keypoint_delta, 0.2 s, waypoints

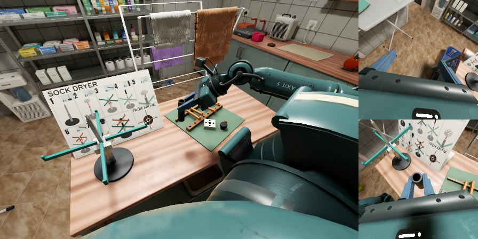R 10 316 403, -75 65 13, 17 0 99, 22. L -560 226 -138, -62 63 46, 59 0 81, 110. Base. Head -43 44. Camera 553, 0 69 72, 100 0 0

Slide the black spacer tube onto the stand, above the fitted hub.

R460477485502499487491499471 L500500500 B500500500
